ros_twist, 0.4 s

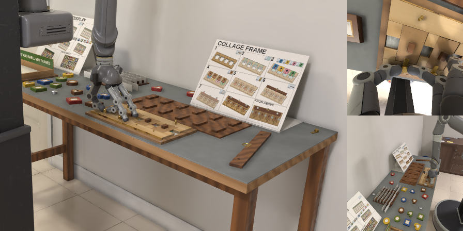R 418 6 24, 0 -5 -100, 3 -100 5, 12, tips 0 -20 157, 30 107 170, 0 15 160, -30 107 170. Base. Camera -802 -980 539, 82 47 -32, 51 -86 6

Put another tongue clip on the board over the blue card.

twist: {linear: {x: 0.000, y: 0.000, z: 0.000}, angular: {x: 0.00, y: 0.00, z: 0.00}}
gripper: {position: 0.015}
thumb: {thumb_x: 0.000, thumb_y: -0.011, thumb_z: 0.002}
index: {index_x: 0.000, index_y: 0.006, index_z: -0.004}
middle: {middle_x: 0.000, middle_y: 0.014, middle_z: 0.005}
ring: {ring_x: 0.000, ring_y: 0.003, ring_z: -0.002}
cmd_vel: {linear: {x: 0.000, y: 0.000}, angular: {z: 0.000}}
